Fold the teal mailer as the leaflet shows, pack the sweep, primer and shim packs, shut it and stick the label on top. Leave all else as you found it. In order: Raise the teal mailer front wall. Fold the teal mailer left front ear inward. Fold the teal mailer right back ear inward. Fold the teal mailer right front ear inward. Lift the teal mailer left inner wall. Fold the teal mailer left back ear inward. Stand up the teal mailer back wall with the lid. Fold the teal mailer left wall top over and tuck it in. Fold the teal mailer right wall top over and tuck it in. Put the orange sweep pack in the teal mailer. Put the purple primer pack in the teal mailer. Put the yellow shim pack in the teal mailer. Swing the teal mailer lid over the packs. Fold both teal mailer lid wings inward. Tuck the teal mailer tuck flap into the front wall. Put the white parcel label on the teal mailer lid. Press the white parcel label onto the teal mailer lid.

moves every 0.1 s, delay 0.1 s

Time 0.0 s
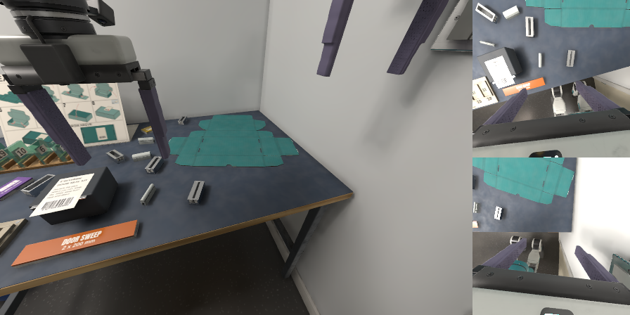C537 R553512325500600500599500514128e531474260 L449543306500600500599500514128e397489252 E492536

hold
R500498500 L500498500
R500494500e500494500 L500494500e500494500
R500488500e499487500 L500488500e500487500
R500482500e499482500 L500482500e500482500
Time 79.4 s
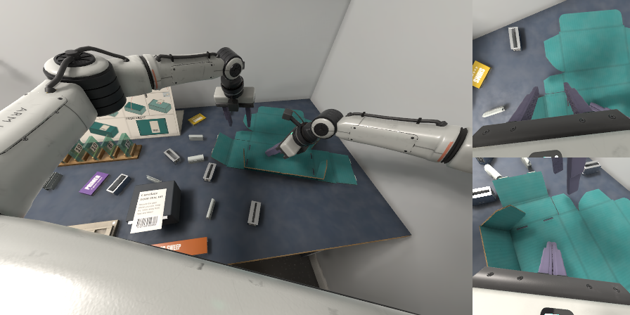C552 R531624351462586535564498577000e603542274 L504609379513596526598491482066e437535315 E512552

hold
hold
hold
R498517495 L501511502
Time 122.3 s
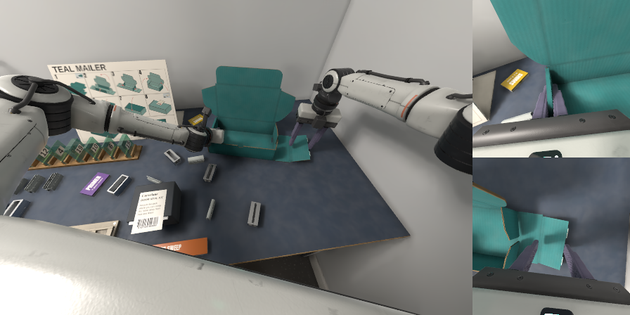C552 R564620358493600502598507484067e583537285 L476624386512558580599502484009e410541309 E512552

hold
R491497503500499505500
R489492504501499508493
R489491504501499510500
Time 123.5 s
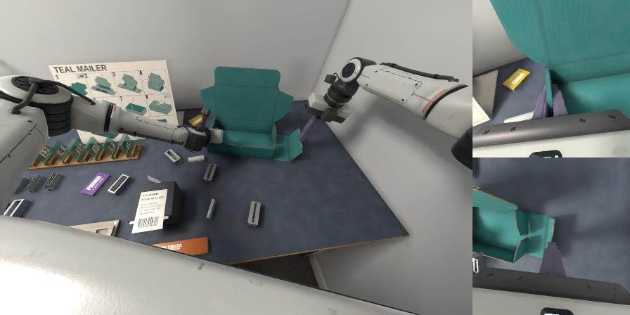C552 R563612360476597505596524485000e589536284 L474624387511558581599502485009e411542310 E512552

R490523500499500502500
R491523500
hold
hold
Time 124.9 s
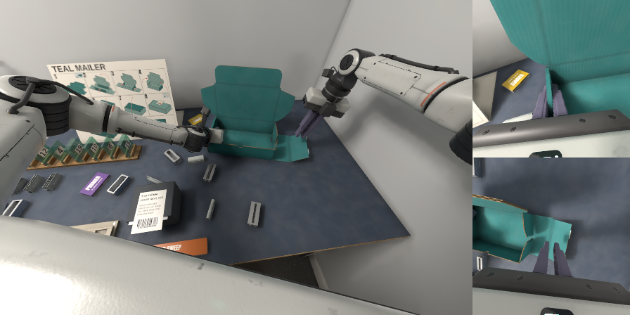C552 R561608360479598503597521486034e586534284 L474623386513557581599502483009e409541308 E512552

R508504499500500498532 L500506497
L501509498
L500510499502502503500
Le506504502
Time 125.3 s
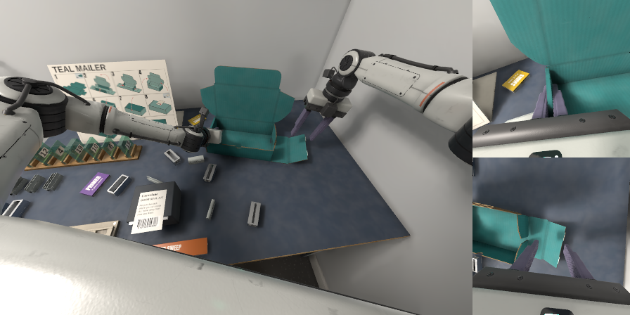C552 R563609360481598503597519486066e586534284 L474624386514558581598502482009e408542308 E512552

hold
R500501501
R500503500
R503513493499502499500e510499497
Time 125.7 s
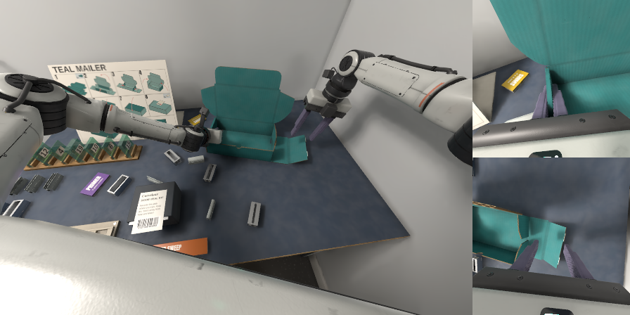C552 R563610360481598503597519486066e586534284 L474624386514558580598502481009e409540309 E512552

R506524487499504498500
R505531491
R500531498
R492516502501500503500
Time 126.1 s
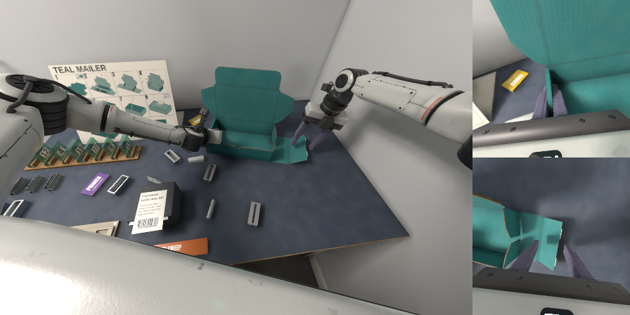C552 R564622356483598503597517483066e590539282 L474624386514558580598502481009e409541309 E512552

R487499503501500505500
R488490503501500505500
R489488502501500505484
R492489502
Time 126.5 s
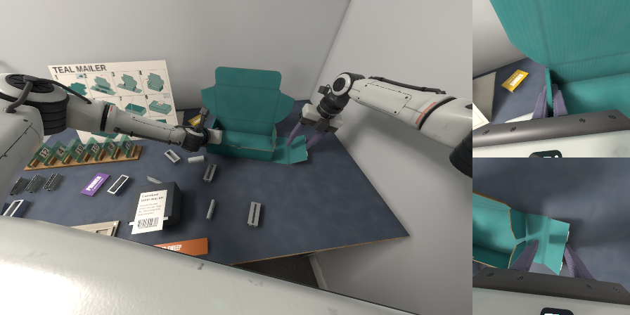C552 R559619357475597505595525483066e591539282 L475624386514558580598502481009e409541309 E512552

R495492502
R497496501
hold
hold
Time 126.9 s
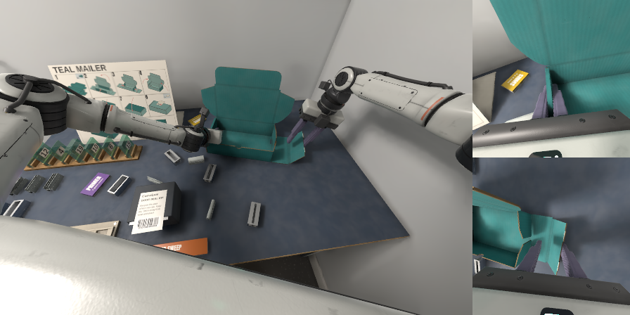C552 R558617357475597505595526483050e591537282 L475624386514558580598502481009e409541309 E512552

R499501501500500500470
hold
R500501501
hold
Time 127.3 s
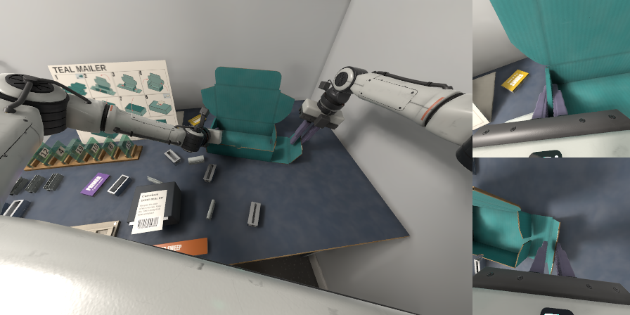C552 R558617357475597505595526483021e591537282 L475624386514558580598502481009e409541309 E512552

R500501501500500500479
R499503501
R500505500
hold
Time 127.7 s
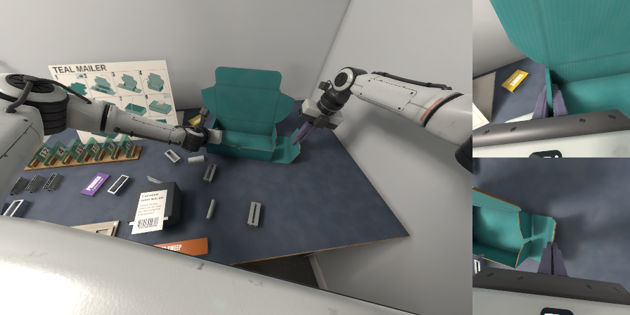C552 R558617357475597505595526483002e591538282 L475624386514558580598502481009e409541309 E512552

hold
R501501501
hold
hold
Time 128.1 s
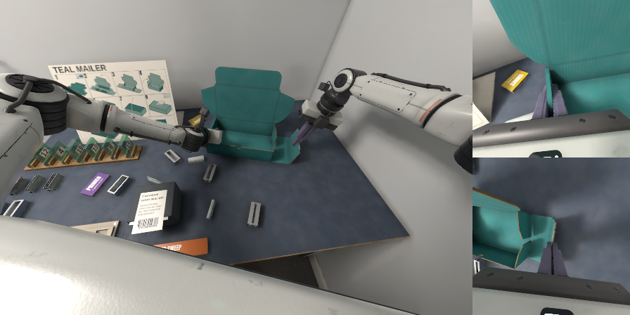C552 R558617357474597505595526483002e591538282 L475624386514558580598502481009e409541309 E512552

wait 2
R499492500499500498500e498491501
R496484499499500496500e497485502
R494483500499500495500e493486504
R493485501498500495500
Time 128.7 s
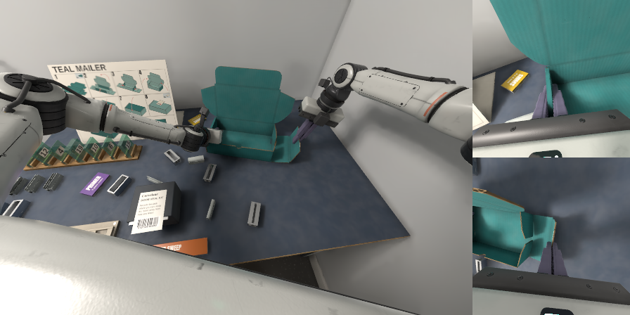C552 R557613357478597505596522482002e590533283 L475624386515558580598502480009e409541308 E512552

R492486502498500496500
R491486502499499496500
R489487502499499496500
R488489502498500495500
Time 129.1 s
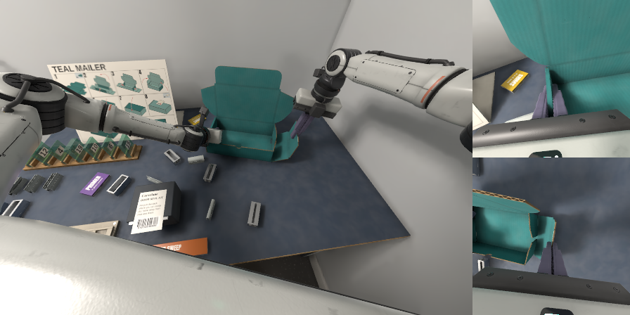C552 R553607358484599504597516482002e586530284 L475624386515558580598502480009e409540308 E512552

R486488503498500495500
R486489503498499495500
R487492502498499495500
R486494502498499496500
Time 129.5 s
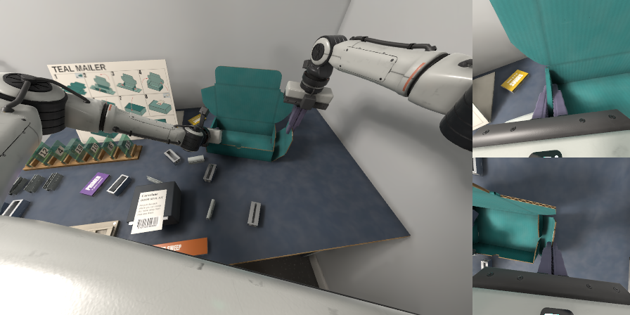C552 R547602359494600502598506482002e574527288 L475624386515558580598502481009e409540308 E512552

R486495502499499497500
R485496502498500496500
R482497504498500494500
R481499503498500493528
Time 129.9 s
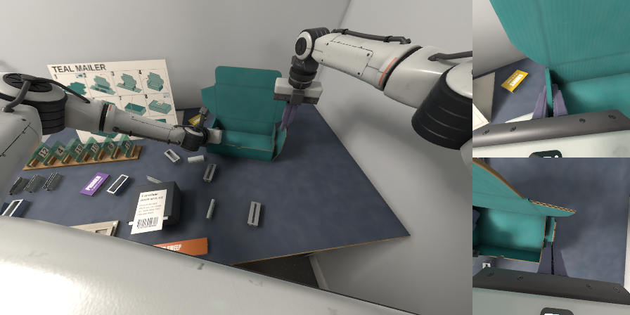C552 R541600360501600500598499482002e562528290 L474624386515558580598502481009e409540308 E512552

R487500502499500495500
hold
R499501501
hold
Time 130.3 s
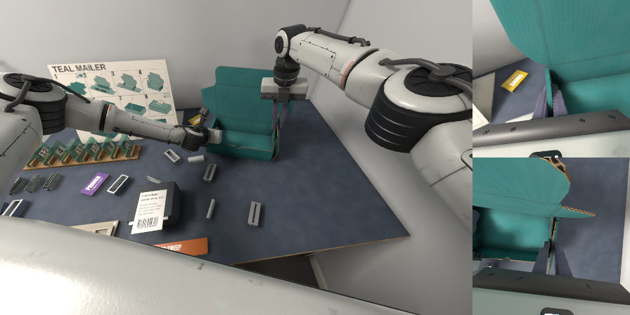C552 R537599361508600499598492482030e554529290 L475624386515558580598502480009e409540309 E512552

hold
R500501501500500501500
R502500500500500503500
R506497500501500506512
